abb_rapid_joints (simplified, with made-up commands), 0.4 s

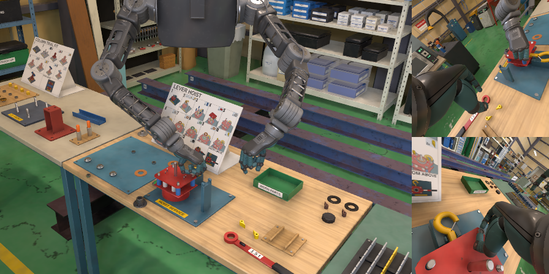R joints 45 25 -74 72 81 -45 -49, 508 -26 88, 0 0 -100, 15 99 0, 5, tips 18 32 106, 18 60 108, 7 44 71, -10 40 62. L joints 63 25 -68 48 98 -60 -63, 667 165 215, -1 0 -100, -32 95 1, 17, tips 15 -25 125, 15 -70 125, 6 -43 74, -10 -40 66. Torso joints 604. Base. Camera 1833 -68 947, -88 6 -46, 6 100 2
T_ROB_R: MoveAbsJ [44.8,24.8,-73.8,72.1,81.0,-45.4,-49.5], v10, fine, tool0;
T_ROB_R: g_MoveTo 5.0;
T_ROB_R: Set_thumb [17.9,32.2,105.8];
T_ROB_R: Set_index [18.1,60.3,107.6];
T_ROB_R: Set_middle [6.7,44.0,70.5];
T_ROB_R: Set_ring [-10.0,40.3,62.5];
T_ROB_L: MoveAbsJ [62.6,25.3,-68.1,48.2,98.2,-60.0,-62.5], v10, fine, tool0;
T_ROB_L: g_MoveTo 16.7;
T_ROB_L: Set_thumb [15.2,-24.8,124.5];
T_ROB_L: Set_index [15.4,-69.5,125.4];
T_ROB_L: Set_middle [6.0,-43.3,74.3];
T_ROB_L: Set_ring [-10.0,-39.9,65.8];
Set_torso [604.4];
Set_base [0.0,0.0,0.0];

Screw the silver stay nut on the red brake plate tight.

T_ROB_R: MoveAbsJ [37.0,27.8,-69.9,84.5,41.5,-41.1,6.0], v150, fine, tool0;
T_ROB_R: g_MoveTo 0.0;
T_ROB_R: Set_thumb [18.3,38.6,103.5];
T_ROB_R: Set_index [19.1,52.2,104.3];
T_ROB_R: Set_middle [6.7,44.1,66.4];
T_ROB_R: Set_ring [-10.0,41.3,58.4];
T_ROB_L: MoveAbsJ [62.6,25.4,-68.2,48.4,98.2,-60.0,-62.3], v10, fine, tool0;
T_ROB_L: Set_thumb [15.1,-25.0,124.5];
T_ROB_L: Set_index [15.1,-68.9,125.4];
T_ROB_L: Set_middle [5.9,-43.5,73.9];
T_ROB_L: Set_ring [-10.0,-40.0,65.7];
Set_torso [603.5];
